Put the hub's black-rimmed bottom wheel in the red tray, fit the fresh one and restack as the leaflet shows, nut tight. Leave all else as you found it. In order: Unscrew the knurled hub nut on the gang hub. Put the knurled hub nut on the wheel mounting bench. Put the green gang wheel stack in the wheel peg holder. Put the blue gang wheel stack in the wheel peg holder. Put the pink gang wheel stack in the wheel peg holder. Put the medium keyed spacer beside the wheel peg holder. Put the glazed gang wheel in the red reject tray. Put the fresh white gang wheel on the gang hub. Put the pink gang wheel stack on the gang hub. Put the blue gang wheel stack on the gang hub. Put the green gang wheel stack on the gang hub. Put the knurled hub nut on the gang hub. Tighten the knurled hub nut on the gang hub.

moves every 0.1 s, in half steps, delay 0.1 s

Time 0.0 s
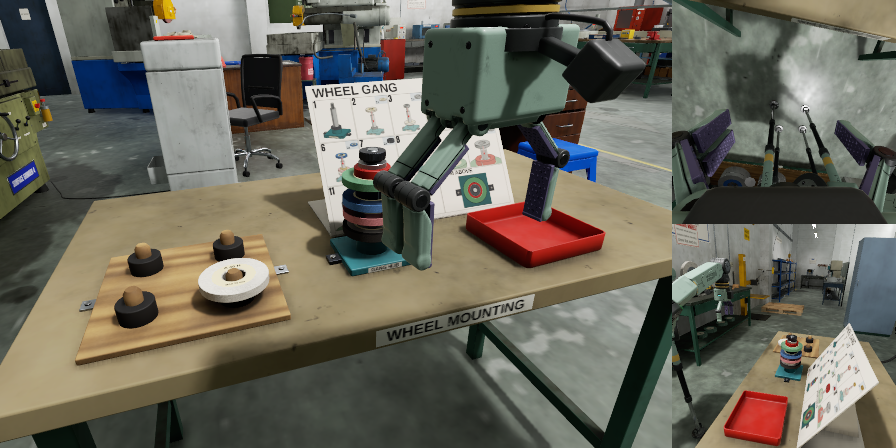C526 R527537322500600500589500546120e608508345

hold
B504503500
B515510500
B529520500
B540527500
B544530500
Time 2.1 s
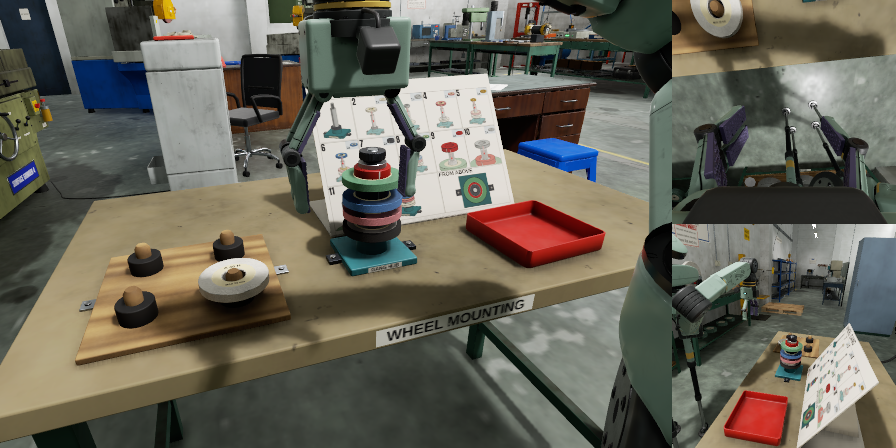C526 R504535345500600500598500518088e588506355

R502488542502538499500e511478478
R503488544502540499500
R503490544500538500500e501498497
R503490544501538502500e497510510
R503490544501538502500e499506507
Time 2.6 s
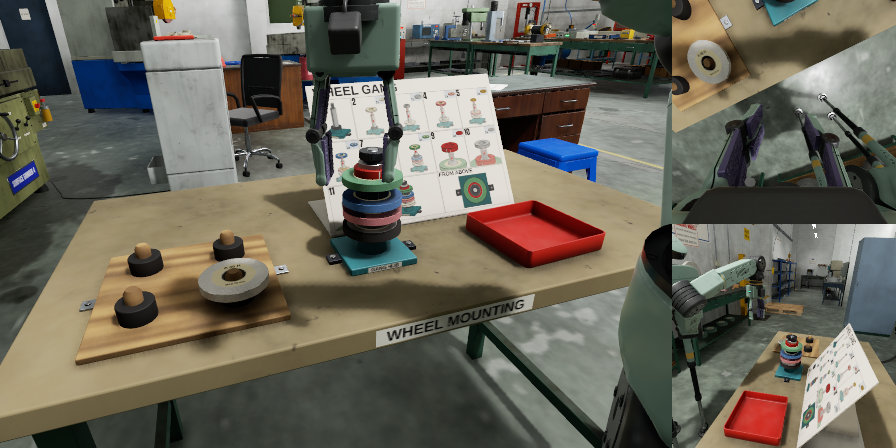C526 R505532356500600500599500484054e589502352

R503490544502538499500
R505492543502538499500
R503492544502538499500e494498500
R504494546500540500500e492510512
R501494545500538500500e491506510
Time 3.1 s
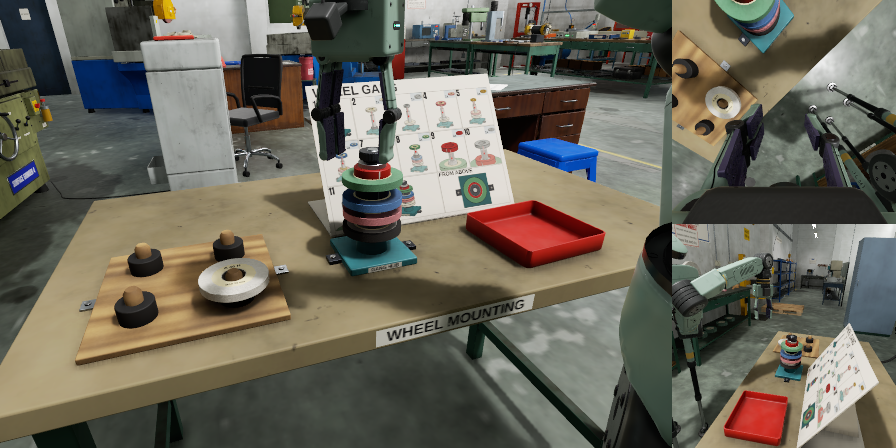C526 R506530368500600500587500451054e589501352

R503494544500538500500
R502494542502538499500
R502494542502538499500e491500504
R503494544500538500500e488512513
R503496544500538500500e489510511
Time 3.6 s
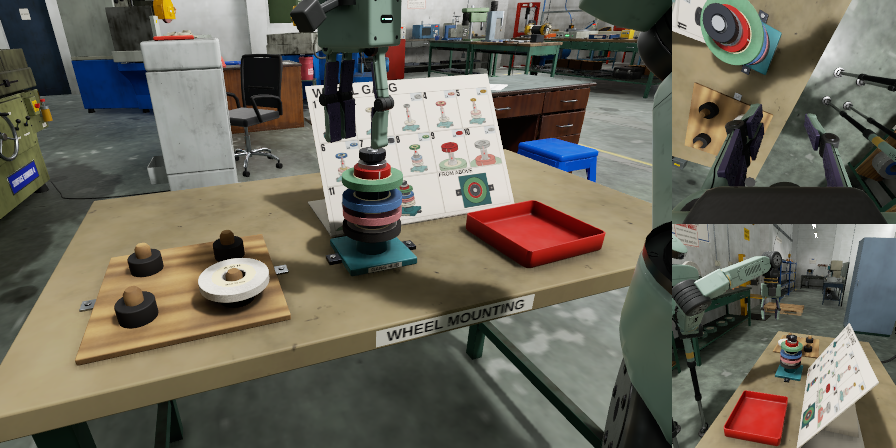C526 R507528379500600500566500425054e586501353

R503498544502538499500
R503498544502538499500
R503498544501538502500
R501498545501538502500
R502498542502538499500
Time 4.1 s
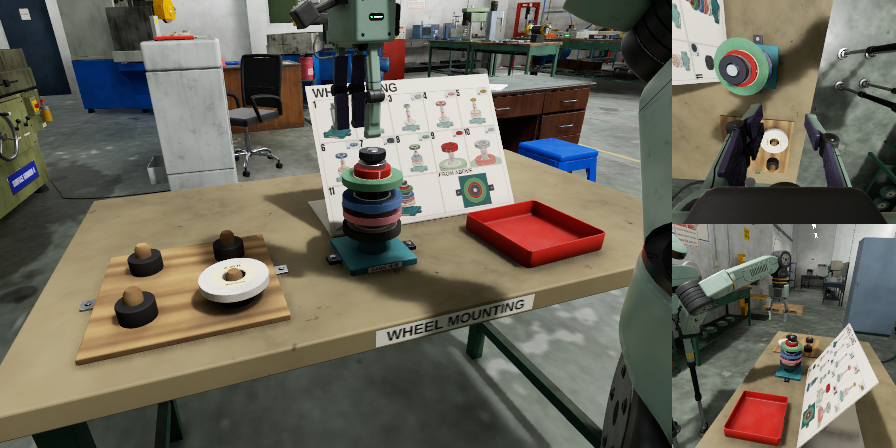C526 R508527390500600499537499407054e583501355

R503498544502540499500e482502509
R503500544502538499500e484514515
R503502544500538500500e483512516
R503502544500538500500e481502508
R502500542502538499500e480498504
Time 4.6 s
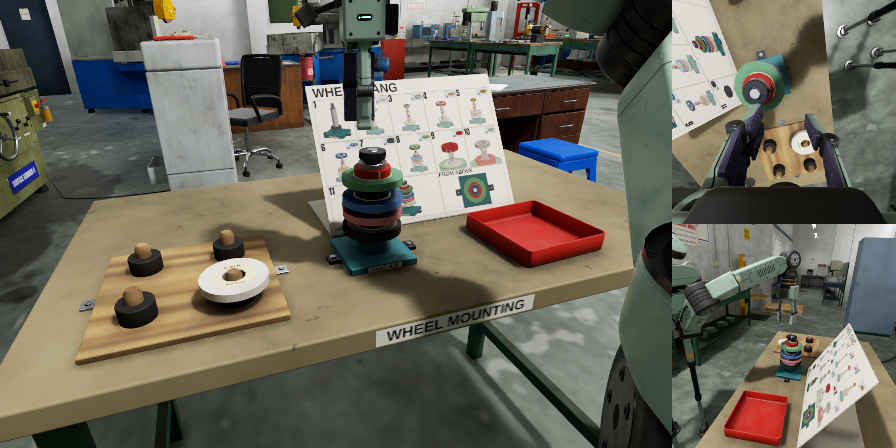C526 R508527402500600499503499400054e578502357

R503500544502538499500
R503500544502538499500
R503500544500538500500
R502500542501536502500
R502500536503532501500
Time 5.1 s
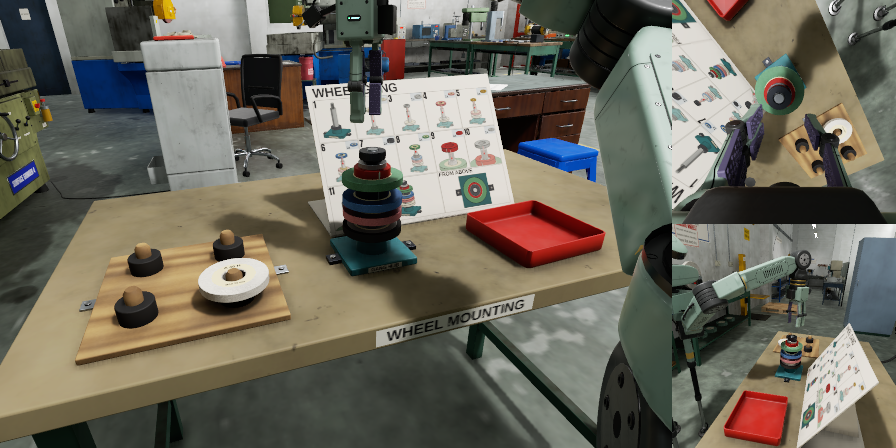C526 R509527413500600499469499405054e572502359

R501500530502526499500
R500500515502514499500
hold
hold
R502498499500500500500
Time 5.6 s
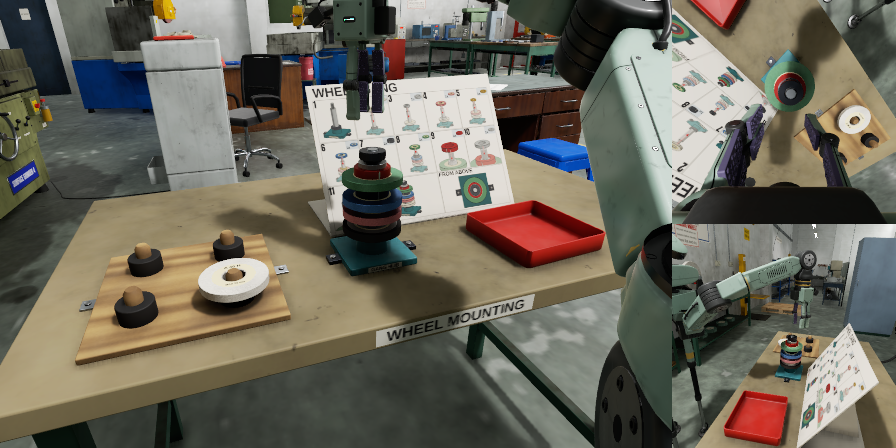C526 R509527418500600500455500411054e568502360

hold
hold
hold
R505510491
R512522482
R516534476500502500500
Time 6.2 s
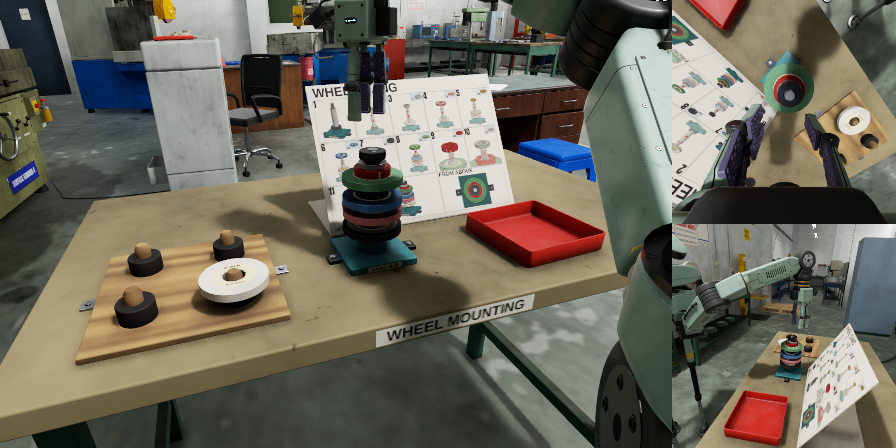C526 R510528417500600500455500411054e569502360

R516538476
R511532485
R506524493
R500526500498502501500
R500532500
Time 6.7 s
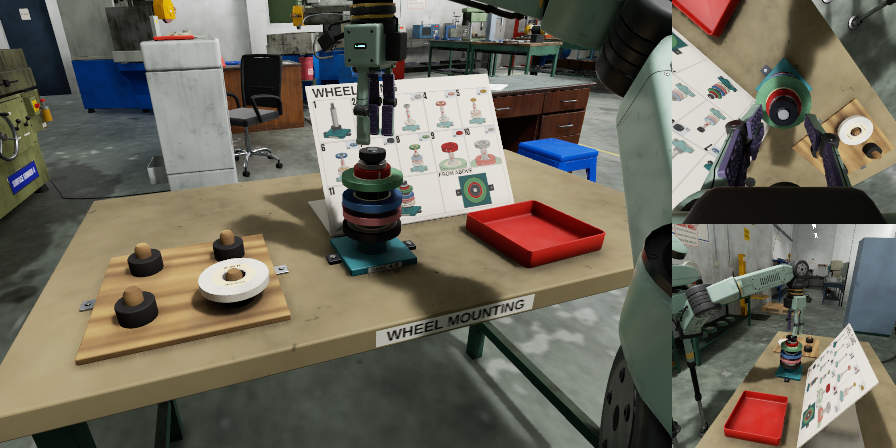C526 R513536413500600500454500411054e578504358

R501534502
R500530500
R500518500
hold
hold
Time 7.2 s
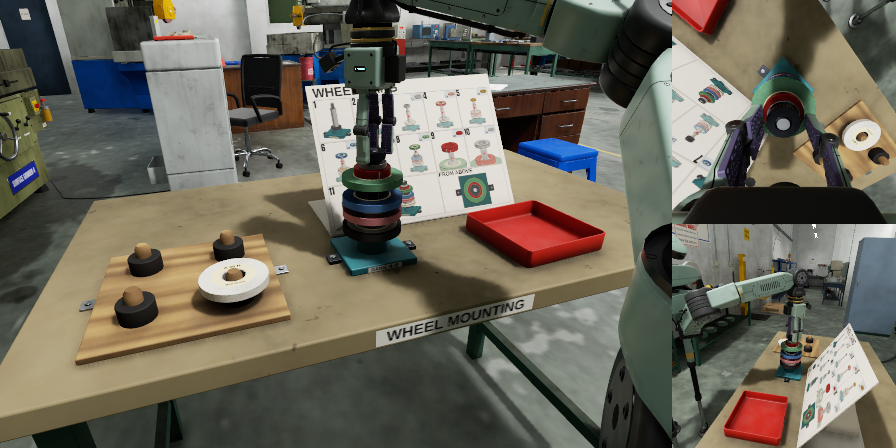C526 R513543413500600500453500411054e581507359

hold
hold
R500500500500500500478
hold
hold
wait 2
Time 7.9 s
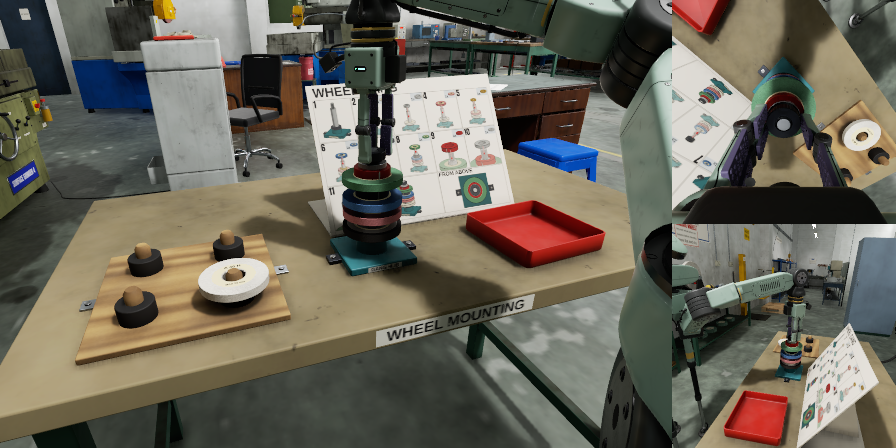C526 R513543413500600500453500412041e581507359

hold
hold
hold
R500500500500478500500
R500500500500438500500
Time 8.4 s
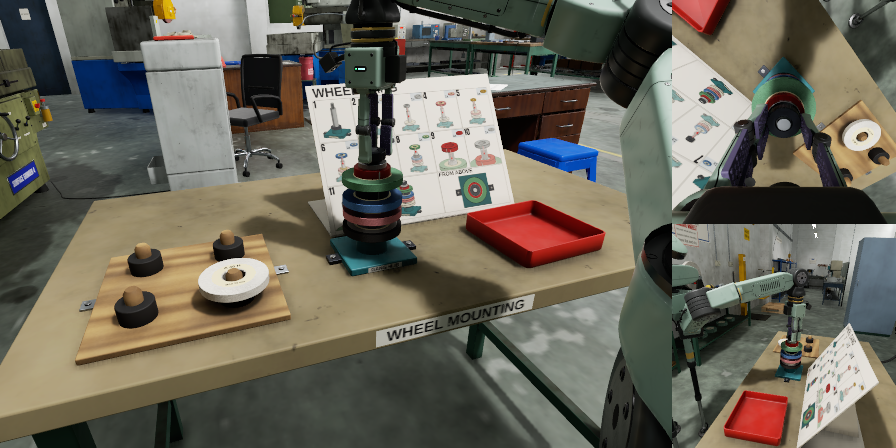C526 R513543413500600500454500411040e581507359

R500500500500406500500
R500500500500394500500
R500500500500394500500
R498500501500394500500
R498500501500394500500
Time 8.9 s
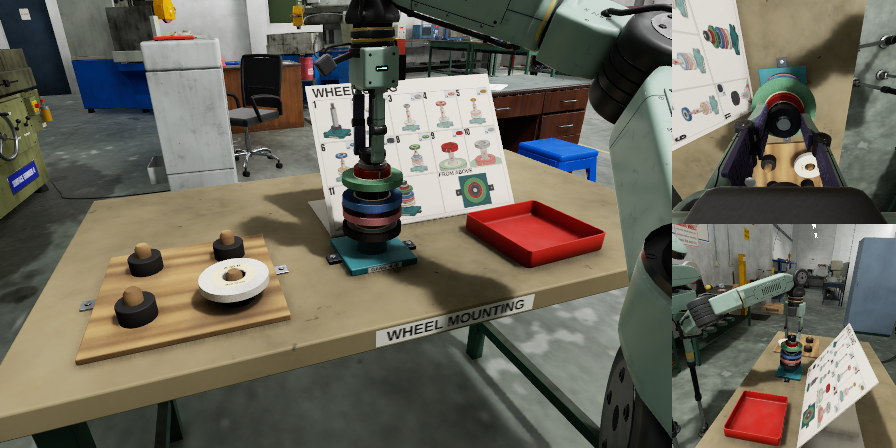C526 R513543413500600500534500406040e581512362

R498500501500396500500
R500500500500394500500
R498500501500394500500
R499500503500396500500e498498501
R499500503500396500500e502488495
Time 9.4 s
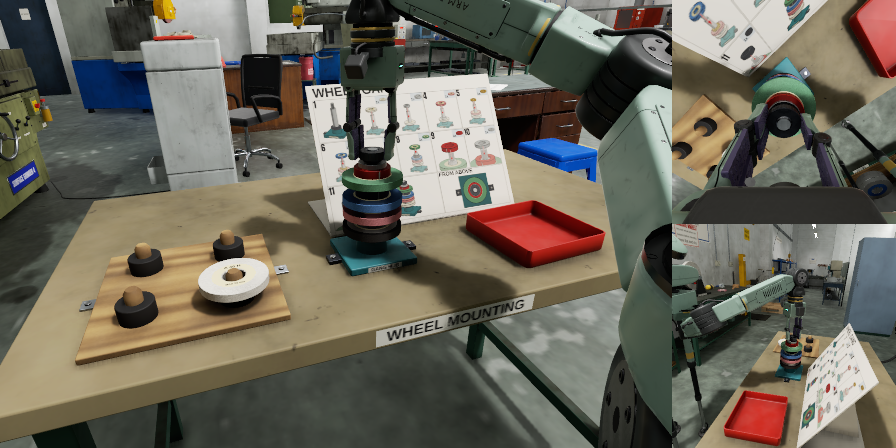C526 R513543413500600500595500470040e580518365

R499500503500394500500
R499500503500394500500
R498500501500406500500
R498500501500422500500
R498500501500450500500
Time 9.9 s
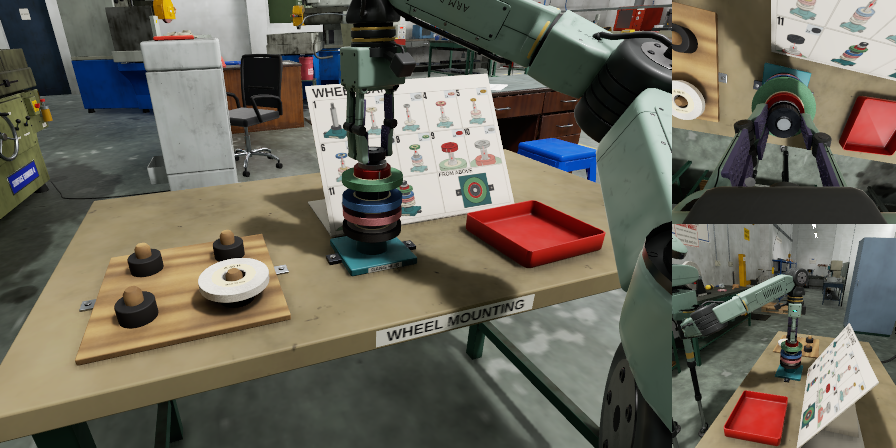C526 R513543413500600500584500555040e580519365

hold
R498500501500494500500
hold
hold
R498500501500500500510
hold
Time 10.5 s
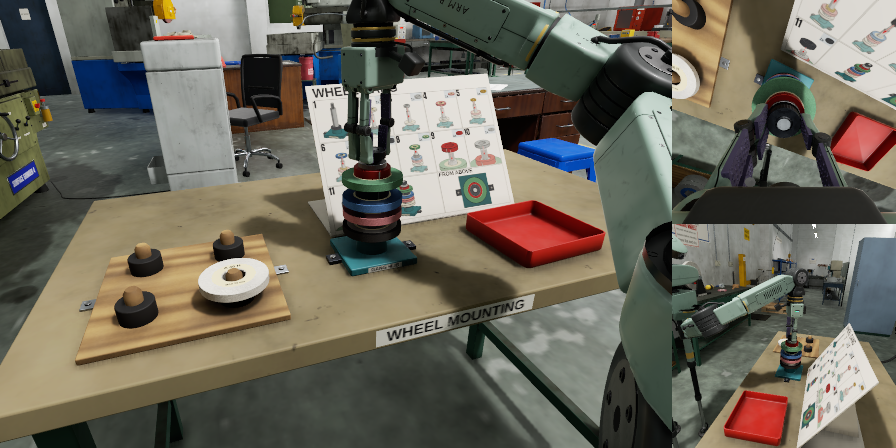C526 R513543413500600500574500568040e580520366

hold
hold
hold
hold
R500500500500524500500
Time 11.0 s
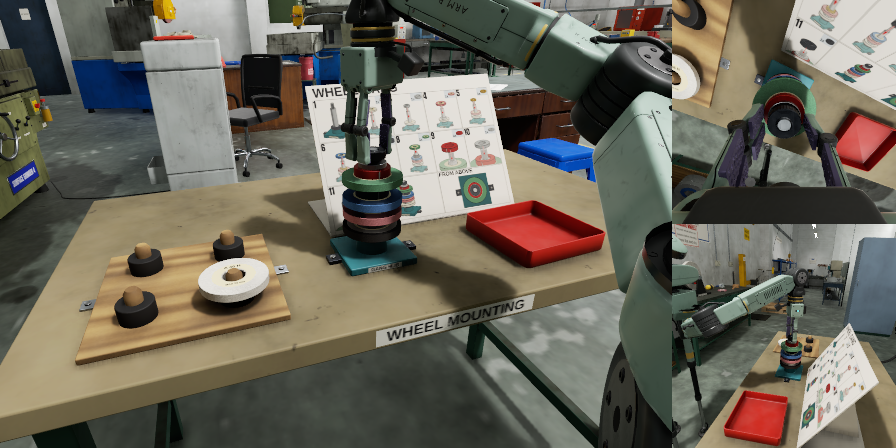C526 R513543413500600500574500568050e580520366

R500500500500566500500
R501500502500600500500
R500498500500610500500
R500500500500612500500
R500500500500612500500
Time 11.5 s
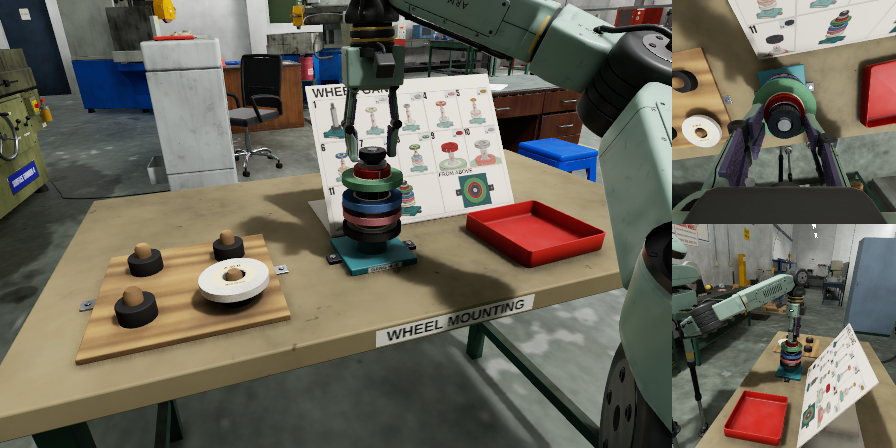C526 R513543413501600500600499505050e580517365

R500500500501612502500
R500498500501612502500
R502498499500614500500
R500500500500614500500e500470483
R500500500500610500500
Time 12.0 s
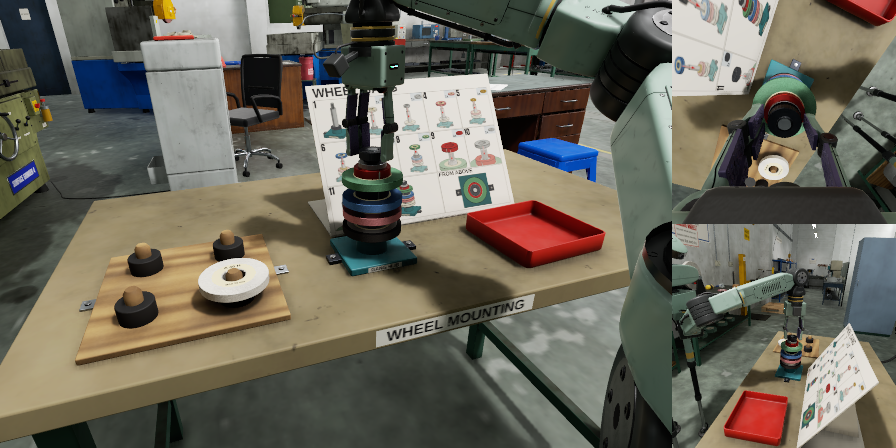C526 R513543413501600500559500419050e581511362

R500500500500610500500e500482489
R500500500501610502500e501496497
R500500500500612500500
R500500500500612500500e500500500
R500498500500612500500
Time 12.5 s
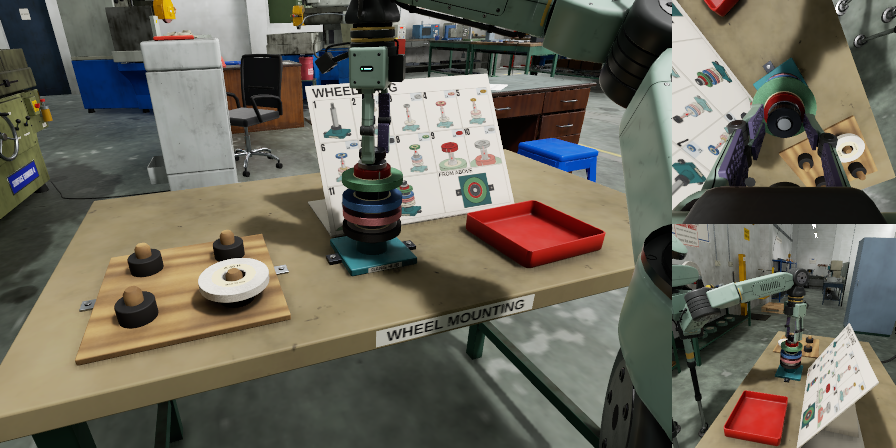C526 R513543413500600500465500406050e581507359

R500502500500612500500e503502501
R500500500500612500500e503504501
R500500500500612500500
R500500500500612500500e503504501
R500498500500610500500e503504501
